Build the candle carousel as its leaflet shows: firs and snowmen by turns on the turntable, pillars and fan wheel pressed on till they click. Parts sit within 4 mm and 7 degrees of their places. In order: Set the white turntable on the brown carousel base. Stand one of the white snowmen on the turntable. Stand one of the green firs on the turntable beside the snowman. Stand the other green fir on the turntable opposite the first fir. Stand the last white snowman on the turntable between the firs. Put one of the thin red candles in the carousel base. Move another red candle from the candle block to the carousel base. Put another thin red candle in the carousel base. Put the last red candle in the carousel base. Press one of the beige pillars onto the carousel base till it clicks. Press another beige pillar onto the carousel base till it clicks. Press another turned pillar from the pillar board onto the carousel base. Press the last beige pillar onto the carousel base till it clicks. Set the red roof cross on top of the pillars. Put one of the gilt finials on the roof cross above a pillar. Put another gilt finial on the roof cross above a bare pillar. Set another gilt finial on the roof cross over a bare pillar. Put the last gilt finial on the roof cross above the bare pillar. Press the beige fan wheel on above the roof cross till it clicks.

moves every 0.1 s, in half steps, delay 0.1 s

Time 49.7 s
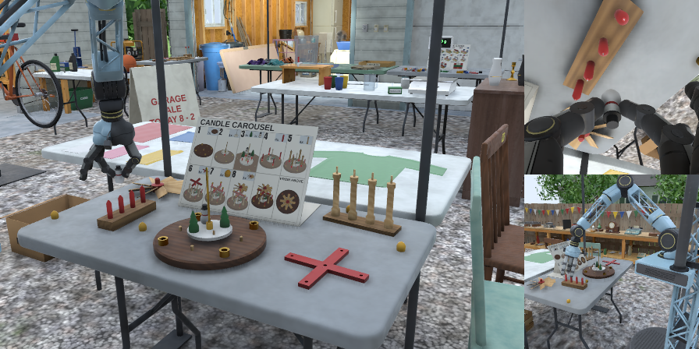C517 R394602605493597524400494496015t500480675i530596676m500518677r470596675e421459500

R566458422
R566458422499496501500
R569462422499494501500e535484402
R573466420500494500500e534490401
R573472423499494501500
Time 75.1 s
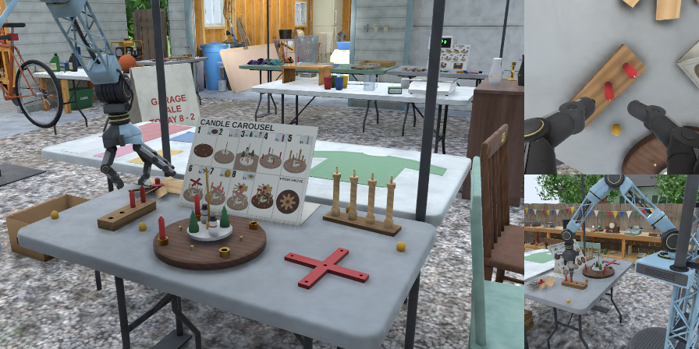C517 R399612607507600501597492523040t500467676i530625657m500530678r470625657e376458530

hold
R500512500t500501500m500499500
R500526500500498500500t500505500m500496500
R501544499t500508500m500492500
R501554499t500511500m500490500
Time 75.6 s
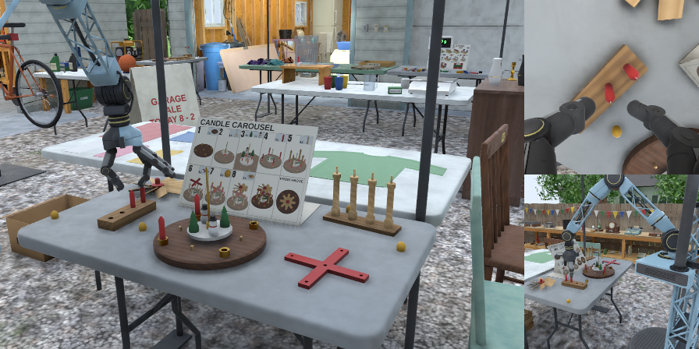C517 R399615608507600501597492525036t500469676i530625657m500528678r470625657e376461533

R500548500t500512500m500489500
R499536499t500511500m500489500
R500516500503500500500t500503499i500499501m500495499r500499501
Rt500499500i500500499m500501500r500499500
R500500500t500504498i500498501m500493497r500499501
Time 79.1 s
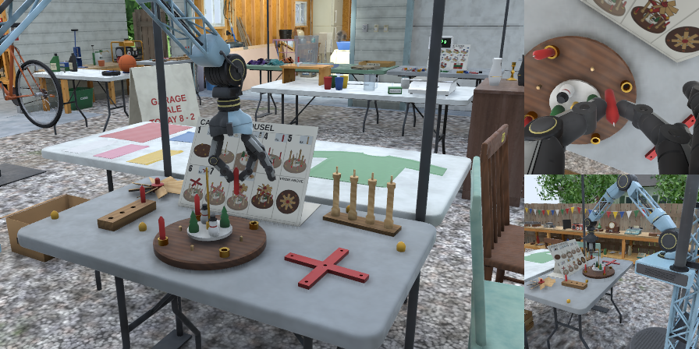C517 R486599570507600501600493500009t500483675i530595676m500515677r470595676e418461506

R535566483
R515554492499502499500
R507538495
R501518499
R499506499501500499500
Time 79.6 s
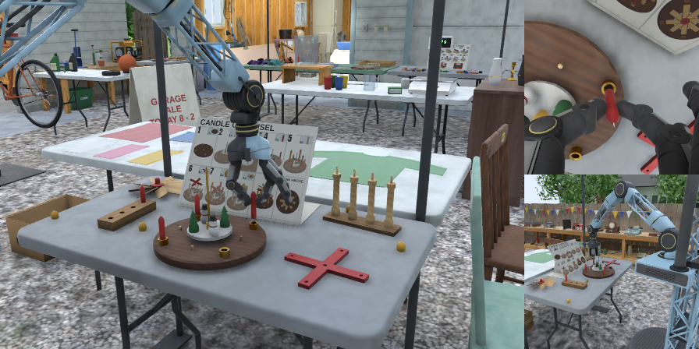C517 R493613567507600500600493499009t500483675i530595676m500515677r470595676e424468509

hold
hold
R500504500
R499508501
R499512501
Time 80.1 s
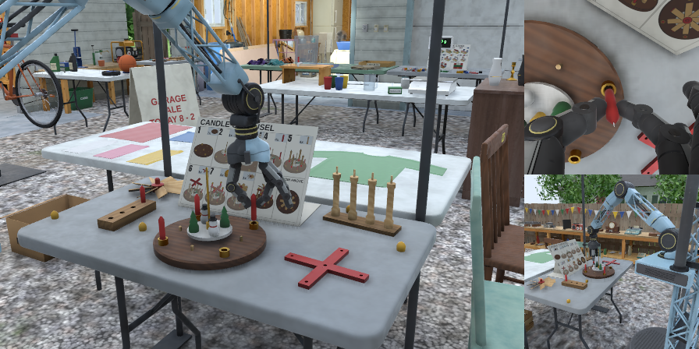C517 R493614567508600500600492499009t500483675i530595676m500515677r470595676e424468509

R500510500
R500508497
R500508500
R500512500
R500514500
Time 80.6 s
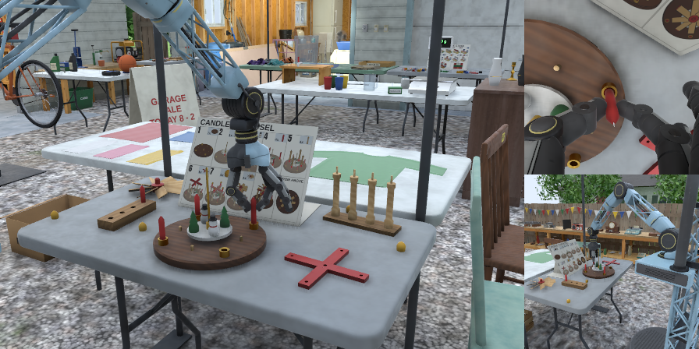C517 R493617567508600500600492499009t500483675i530595676m500515677r470595676e425470510

R500516500
R500514500
R500510500
hold
hold
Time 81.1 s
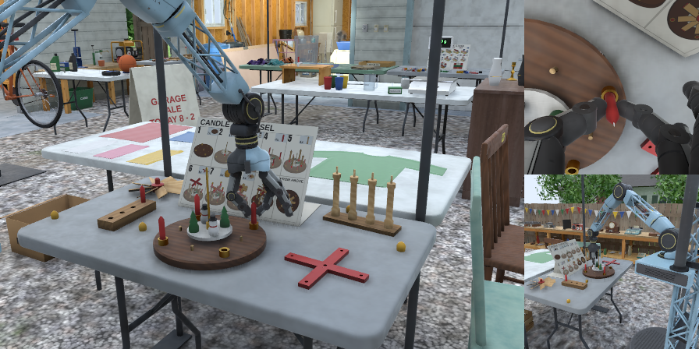C517 R493620567508600500600492499009t500483675i530595676m500515677r470595676e426471511

hold
Rt500506498m500490497
R500500500t500501500m500499500
Rt500499500m500501500
R500500500
Rt500499499m500500499
Rt500499500m500501500
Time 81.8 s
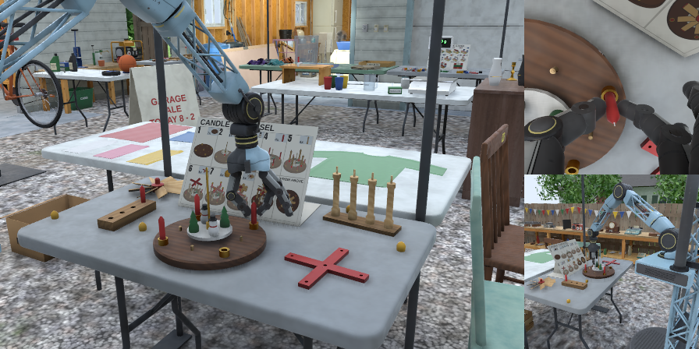C517 R493620567508600500600492499013t500481675i530595676m500517677r470595676e426471511

Rt500495500i500502499m500505500r500502499
R499498499t500489500i500515492m500510500r500515492
R499496499t500487500i500519489m500512500r500517491
R500494500i500519488r500516490
R500486500t500494501i500516489r500515489
R500472500i500511491r500513490
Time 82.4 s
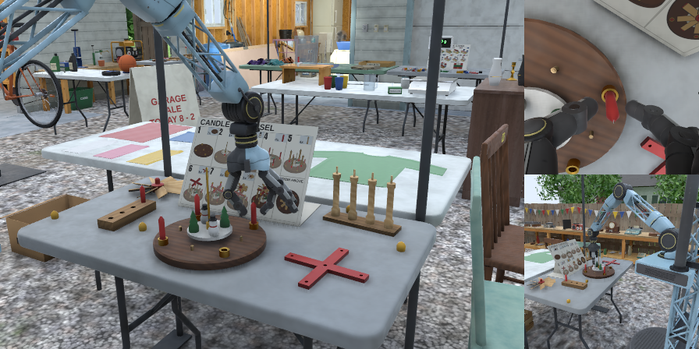C517 R493619567508600500600492499036t500469675i530612667m500529678r470611668e425471510

R500448500i500507494
R494430503500498500500
R467432518500486500500i500502498r500502498
R435444538500472500500
R412464552499464501500
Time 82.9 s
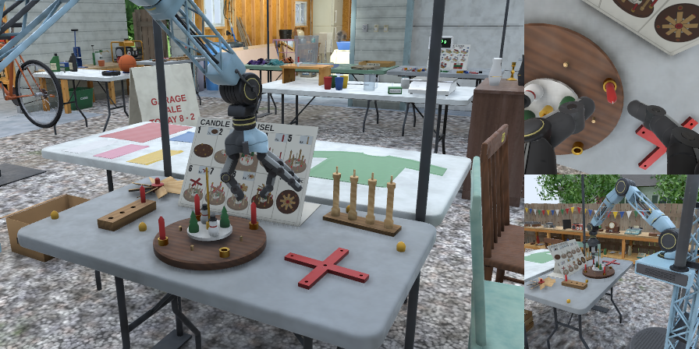C517 R489605569508600502600492505041t500467676i530624657m500531678r470624657e418461507

R405476557499460501500
R402486557499458501500e468480506
R399490557500458500500e472484507
R401492555500458500500
R402494557499458501500
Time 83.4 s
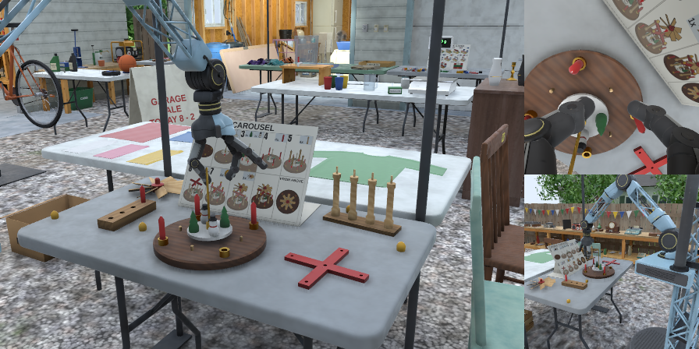C517 R466599583508600503592492538041t500467676i530624657m500531678r470625657e410456508

R402498560499458501500
R401500558501458501500
R401504555501458501500
R401504555500458503500
R402510557499460501500
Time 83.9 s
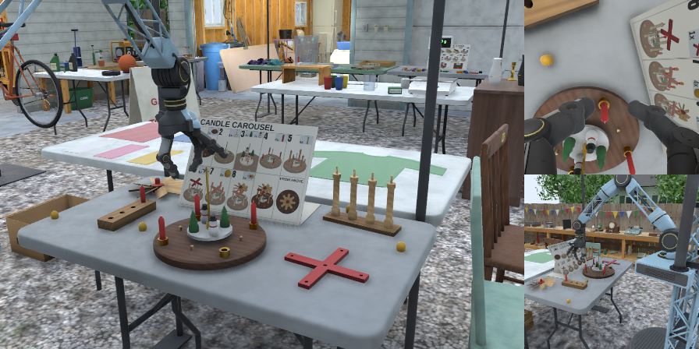C517 R437599599505600506568492572041t500467676i530624657m500531678r470625657e402455514

R402514557500460500500
R402520557500460500500
R408524554500460500500
R419530547501466501500
R437536537501474501500e499530531
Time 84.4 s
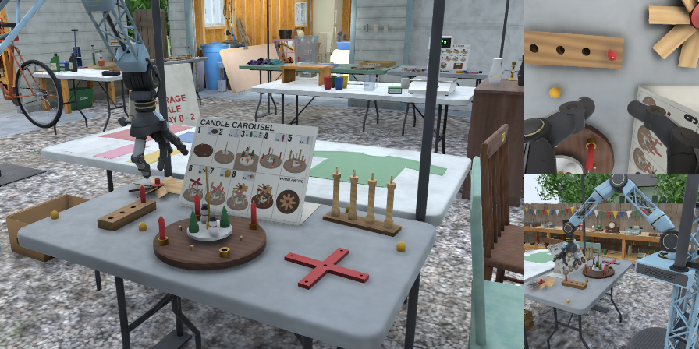C517 R414603613503600506541493591041t500467676i530624657m500531678r470625657e397459522

R461536522501482501500
R482532511
R493516505
R497506500500500500500
hold
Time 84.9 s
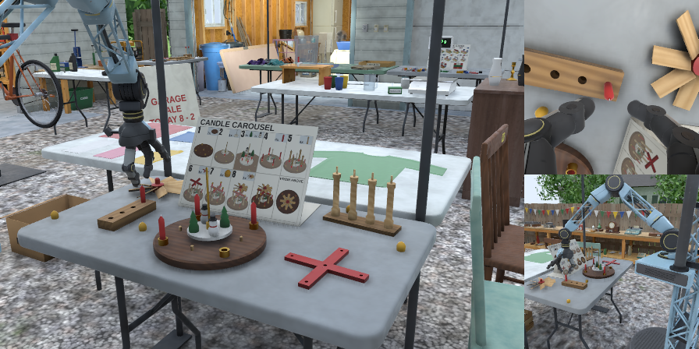C517 R405611618502600507528493596041t500467676i530624657m500531678r470625657e397465528

hold
R501510499t500502500m500499501
R501524499t500506500m500496501
R501544499t500509500m500492500
R501554499t500511500m500490500
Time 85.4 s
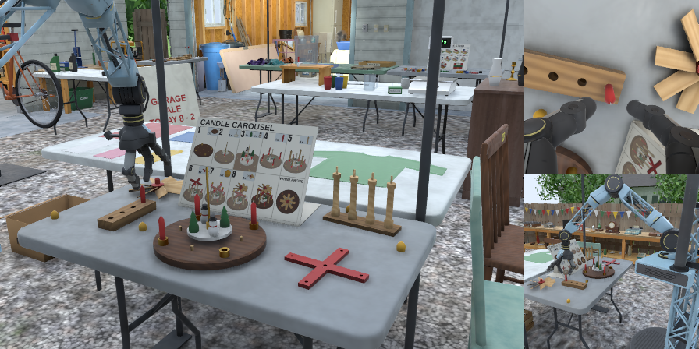C517 R405616618502600507528493596033t500471676i530624657m500527678r470625657e397468530

R501550499t500512500m500489500
R500534500t500508500m500492500
R500518500t500505499i500499501m500493498r500499502
Rt500502500i500501500m500498500r500501500
Rt500504498i500500501m500494498r500499501
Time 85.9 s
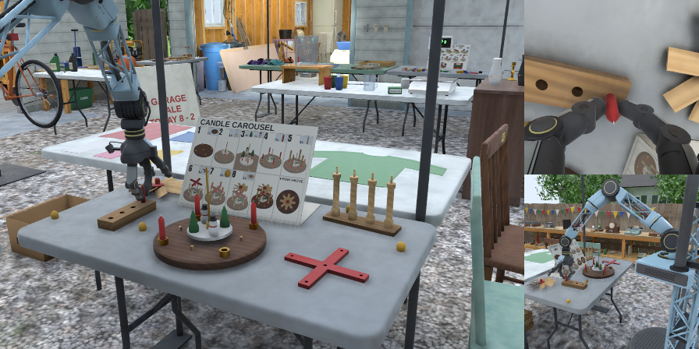C517 R405624618502600507528493596012t500481676i530624657m500516678r470625657e398472534

Rt500509496i500494505m500487495r500496503
Rt500513494i500493506m500480491r500493506
Rt500513495i500490508r500492506
Ri500494505r500492506
Ri500495503r500492506
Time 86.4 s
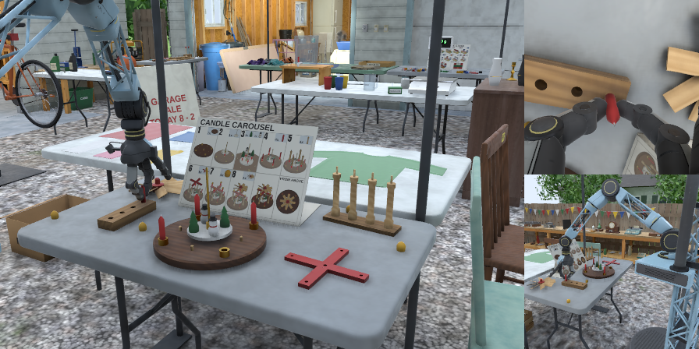C517 R405624618502600507528493596008t500483675i530613667m500514677r470617663e398472534

Ri500497502r500492505
R501496499i500497502r500492505
R501486499i500495503r500492505
R500472500i500496502r500492505
R500452497500498500500r500492505
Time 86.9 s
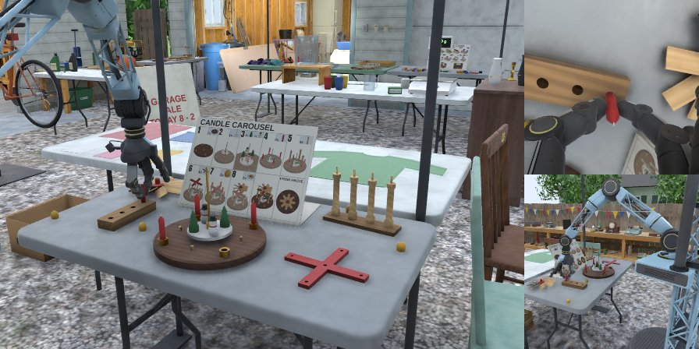C517 R405622618502600507528493596009t500483675i530606671m500515677r470605671e398472533

R507438490500496500500i500497502r500493504
R521426468500486500500i500495502
R534428445500476500500
R548438424499470501500
R554450414499464501500i500496502
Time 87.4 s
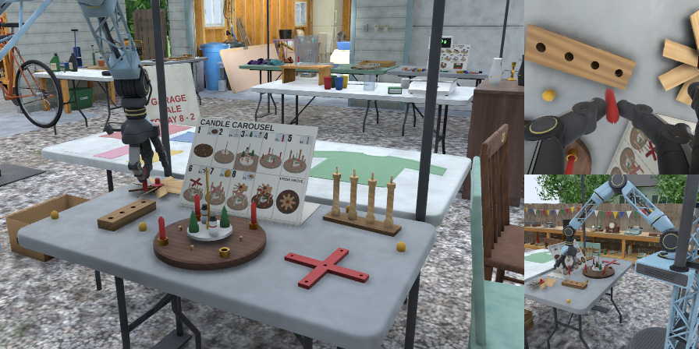C517 R410606610502600508515492598009t500483675i530599674m500515677r470597676e399461522

R560462408499462501500i500495502e554464411
R561468407499460501500e554470411
R564476407499460501500
R564480407499460501500
R565484405499460501500
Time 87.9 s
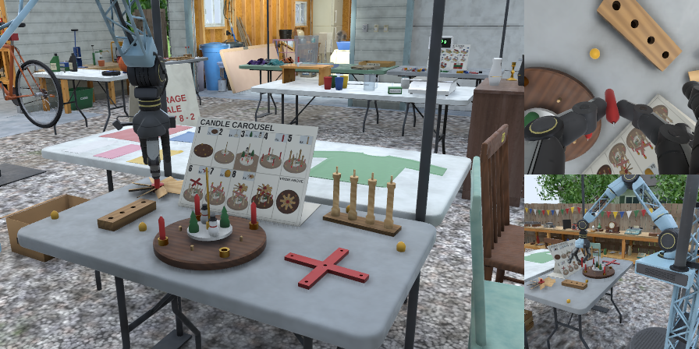C517 R427596584499600508477492597009t500483675i530594676m500515677r470597676e413449495

R565488405499458501500
R565494405499458501500
R564496407499458501500
R565498405499458501500
R568502408499458501500
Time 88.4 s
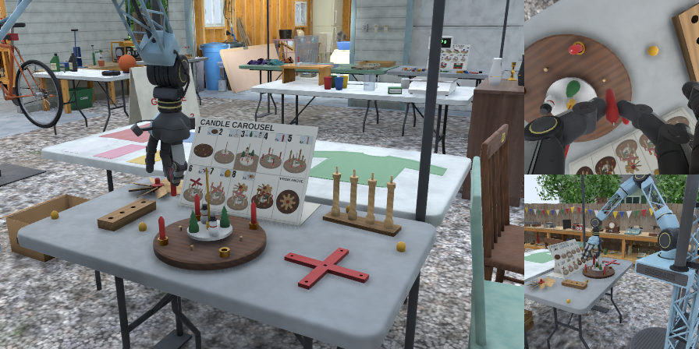C517 R444594559496600507442492581009t500483675i530594676m500515677r470597676e423447473

R568506408500458500500
R570510409499458499500e538516423
R570516412499458499500e541522426
R570524415499456501500
R572534422500456500500
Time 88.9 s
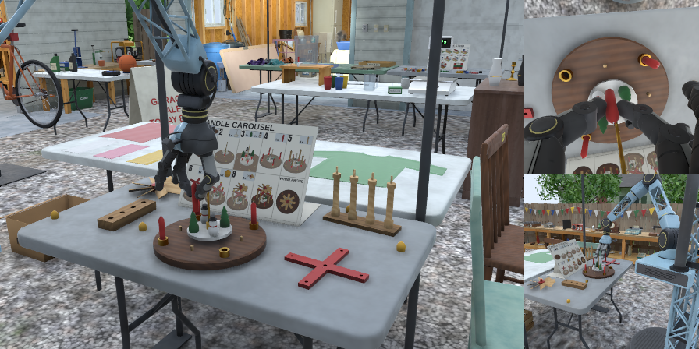C517 R462598535494600504415492552009t500483675i530594676m500515677r470597676e433452453

R569544430500460500500
R560554452499468499500
R547558475499476499500
R528548499499486499500
R513534509
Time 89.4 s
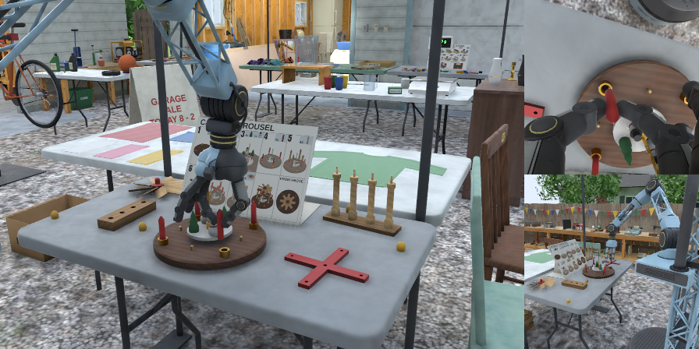C517 R476611524492600502404492528009t500483675i530594676m500515677r470597676e445464446

R503518508
R500506503501500499500
hold
hold
R499506501
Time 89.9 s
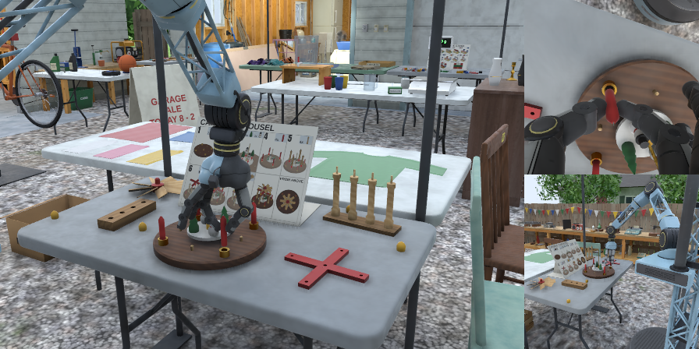C517 R477613525493600502404493527009t500483675i530594676m500515677r470597676e446465448

R499510501501500499500
R499512501
R499510501
R500510500
R500510500
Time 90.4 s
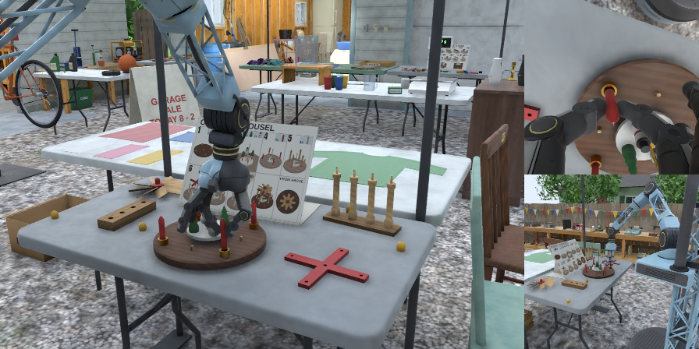C517 R477616526494600503404493527009t500483675i530594676m500515677r470597676e447467449

R500512500
R500514500
R500516500
R500514500
R500508500
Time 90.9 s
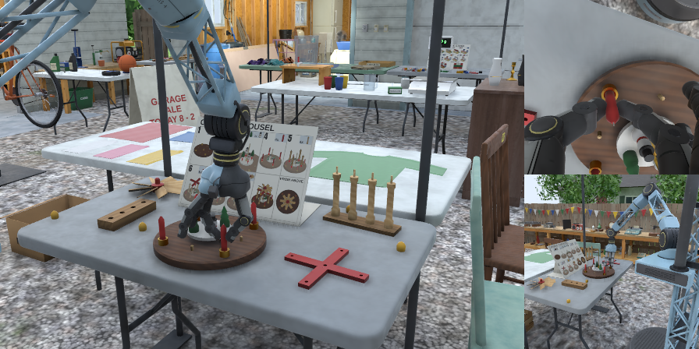C517 R477620526494600503404493527009t500483675i530594676m500515677r470597676e449469450

hold
hold
Rt500510496m500486494
R500498500t500503499m500495499
Rt500499500m500500501
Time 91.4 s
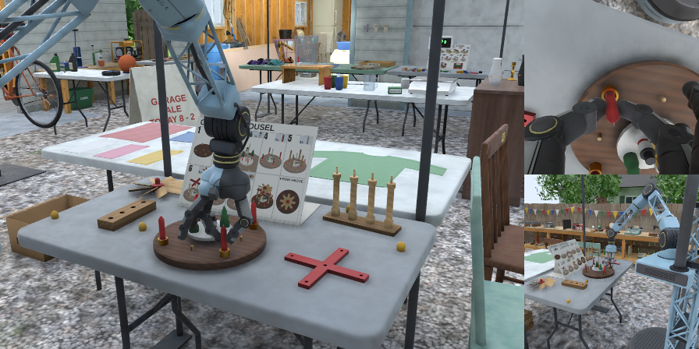C517 R477620526494600503404493527009t500483675i530594676m500515677r470597676e449469450

Rm500500499
R500498500t500499500m500500499
Rt500499500m500500499
Rt500497500m500502500
Rt500492500i500510495m500507500r500509495
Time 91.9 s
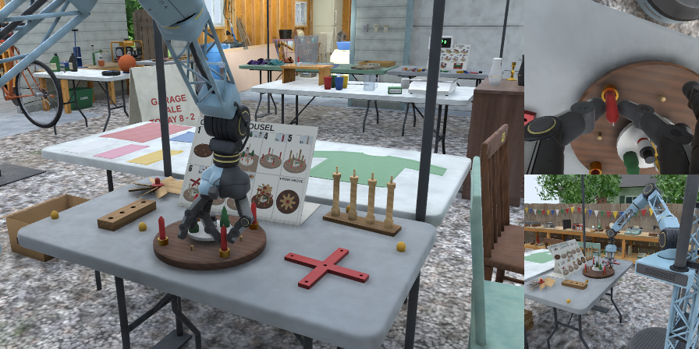C517 R477620526494600503404493527014t500480676i530594676m500517678r470597676e449468450

R500498500t500492500i500517491m500508500r500516491
R500494500t500495500i500517491m500506500r500516490
R500486500i500516490r500513491
R499474499i500514490
R499452499i500511491r500508494
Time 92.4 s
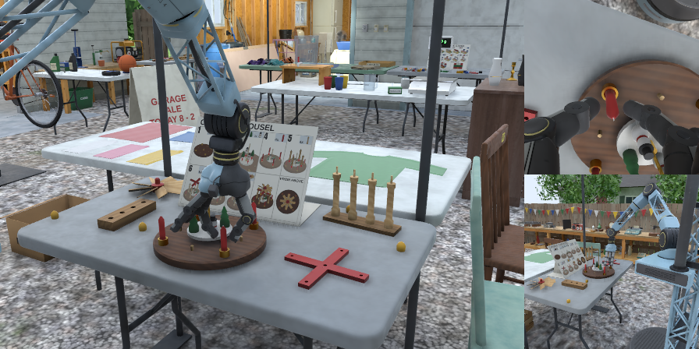C517 R477617526494600503404493527028t500473676i530618663m500525678r470614666e447467449

R500434500
R501426501r500505496e473466476
R501428501i500504497r500506495e473470476
R500444500
R500462500i500502498
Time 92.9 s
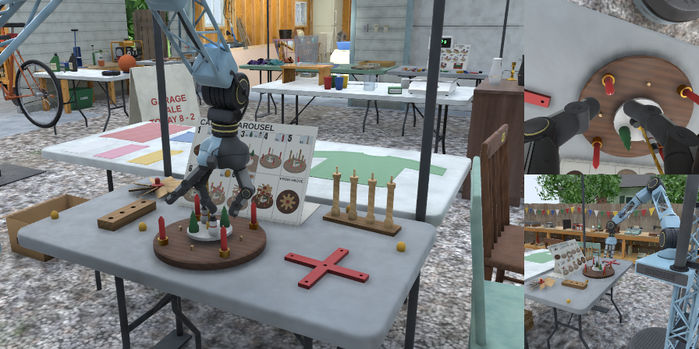C517 R477599526494600503404493527029t500473676i530624658m500525678r470622659e440458444

R500482500i500501499r500502498
Rr500502498
hold
Rr500503497
hold
R499500499 B501500500
R496500496 B502500500
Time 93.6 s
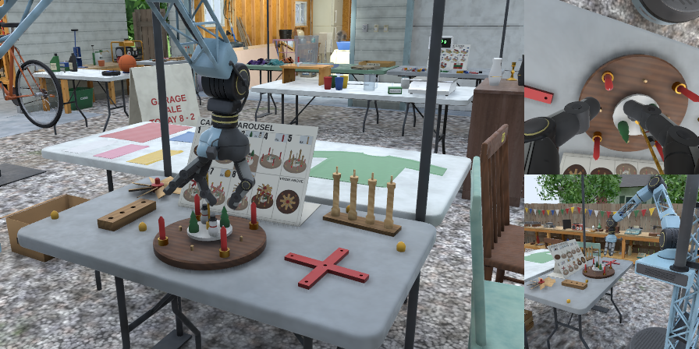C517 R477597526494600503404493527029t500473676i530625657m500525678r470622659e439457443

R494500495 B504500500
R491498492 B505500500
R490498491 B507500500
R488500489 B509500500
R485500486 B510500500
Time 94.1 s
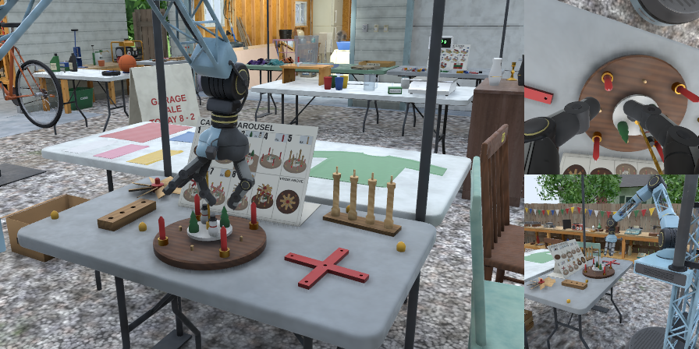C517 R476597526494600503404493527029t500473676i530625657m500525678r470622659e440456444

R484500485 B511500500
R482498481 B512500500
R482500481 B514500500
R481500480 B515500500
R478500480 B516500500
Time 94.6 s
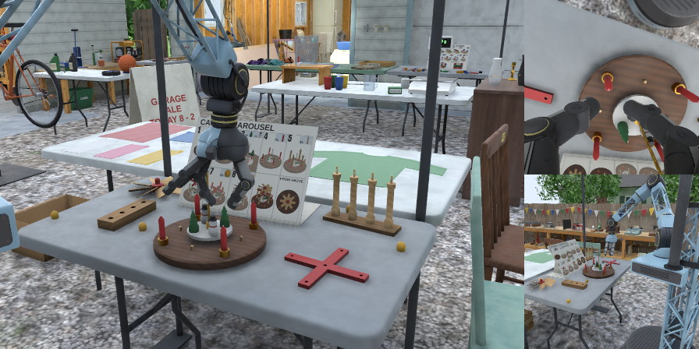C517 R476597526494600503404493527029t500473676i530625657m500525678r470622659e441453446

R475500477 B516500500
R475500477 B516500500
R476500476 B517500500
R476500476 B518500500
R476500476 B518500500
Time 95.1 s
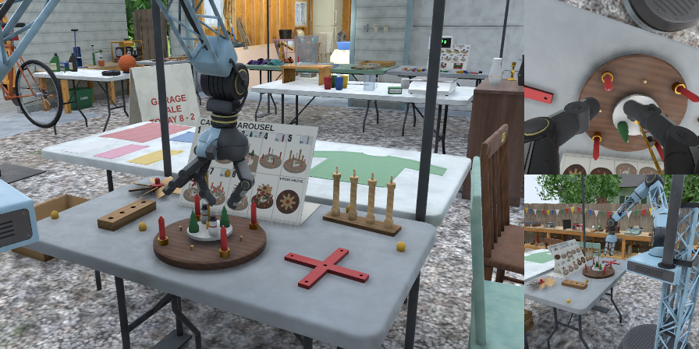C517 R476597526494600503404493527029t500473676i530625657m500525678r470622659e442449449

R475500477 B517500500
R476498476 B517500500
R475498477 B516500500
R476500478 B516500500
R478500480 B515500500
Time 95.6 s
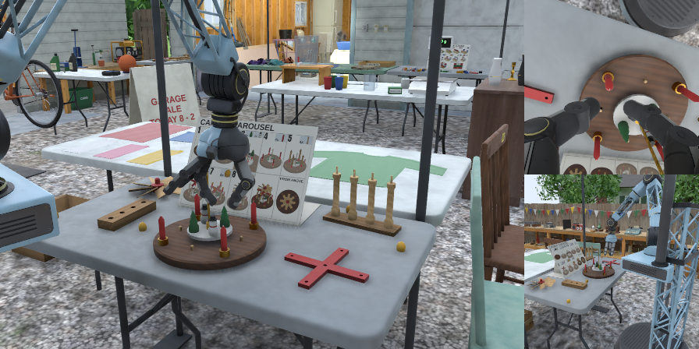C517 R476597526494600503404493527029t500473676i530625657m500525678r470622659e444445452

R482500481 B515500500
R481500482 B513500500
R482498484 B512500500
R482498484 B511500500
R487500485 B510500500
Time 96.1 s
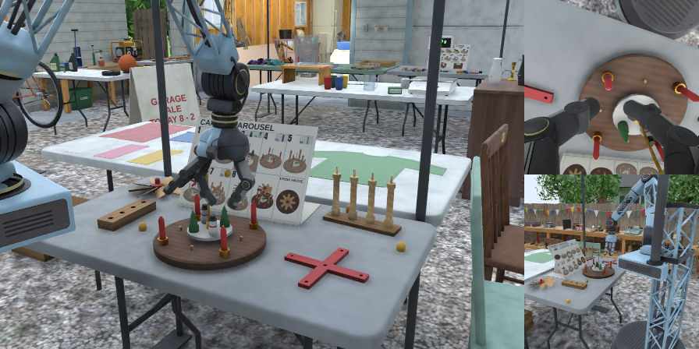C517 R476597526494600503404493527029t500473676i530625657m500525678r470622659e445442456

R490500488 B508500500
R490500491 B507500500
R493500493 B505500500
R496500496 B504500500
hold
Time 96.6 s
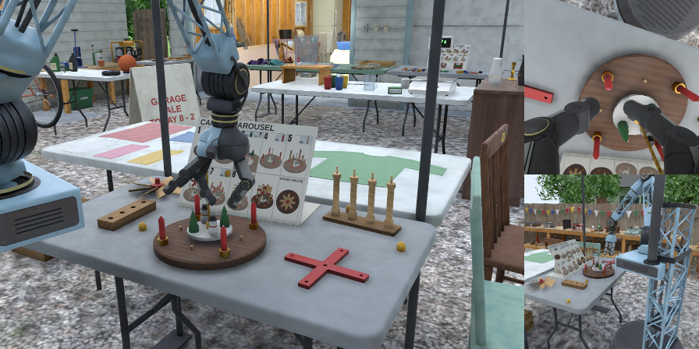C517 R477597526494600503404493527029t500473676i530625657m500525678r470622659e446441457

R499500499
hold
hold
hold
R500488494t500496500m500504500
R501474490500502500500t500492500m500507500
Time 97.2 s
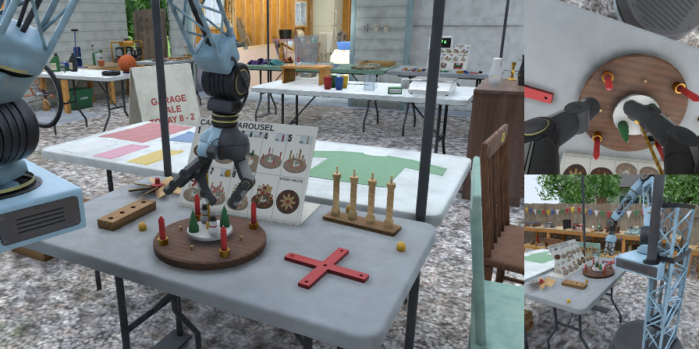C517 R477597526494600503404493527029t500473676i530625657m500525678r470622659e446441457

R511454491500510500500t500489500m500510500
R527442497500520500500
R552438518500532500500
R571442535499540501500
R584452550499544501500
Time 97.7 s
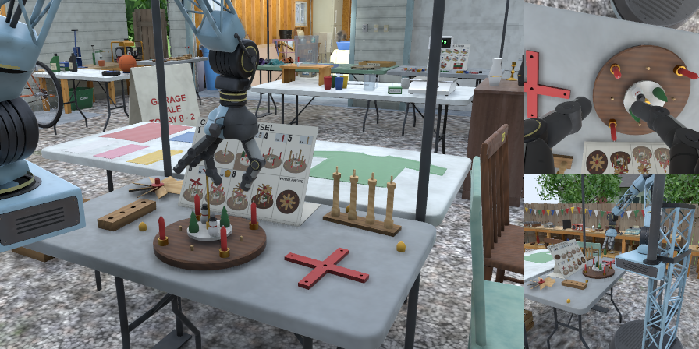C517 R484584526495600504410493544050t500462676i530625657m500535678r470622659e438436455

R587462556500546500500
R588472561500548500500
R589478565499548499500
R588484567499546499500
R588486567500546497500e549534547
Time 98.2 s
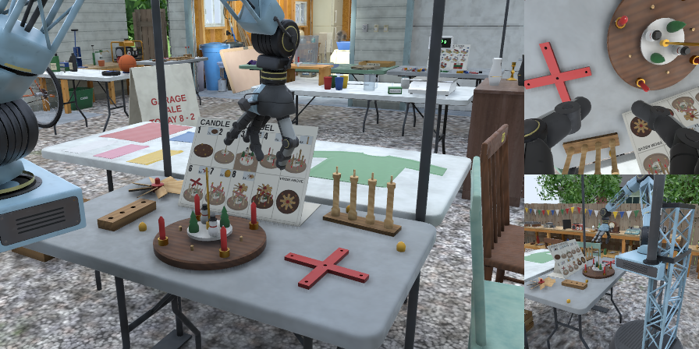C517 R509575544495600505440493580051t500462676i530625657m500536678r470622659e449442467

R588492567500546497500
R588496570500546497500
R587500571501544499500
R587502571501544499500
R588508570500544497500
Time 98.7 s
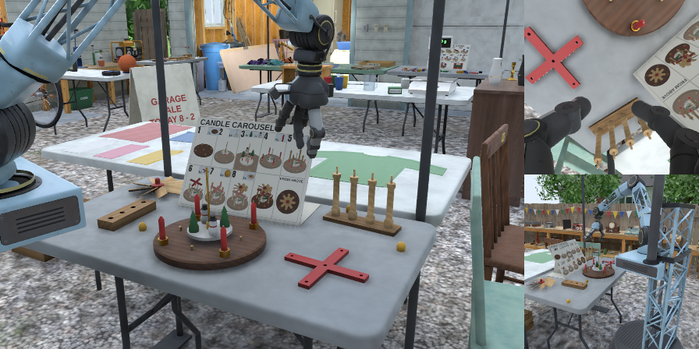C517 R532573562498600507477493597051t500462676i530625657m500536678r470622659e462454482

R587512571500544497500
R584518571500544497500
R584524568500544497500e544574570
R581534569500542497500
R576542565500538497500
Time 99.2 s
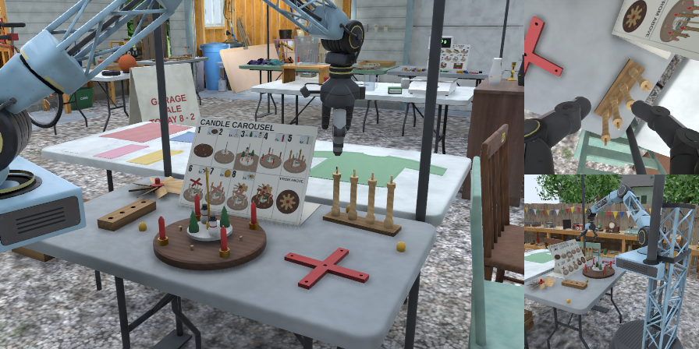C517 R554578580500600507517494598051t500462676i530625657m500536678r470622659e474473501

R562550551500530497500
R544554538501522496500
R525548520501512496500
R512536508
R504520501501502499500
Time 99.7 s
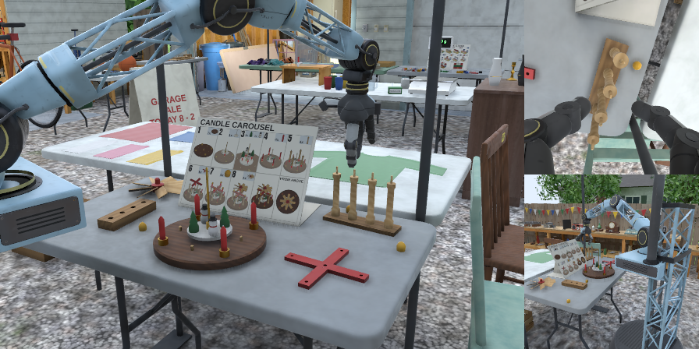C517 R564589589502600506534494594051t500462676i530625657m500536678r470622659e479487512

hold
hold
hold
hold
R500510500t500502500m500499500r500503497
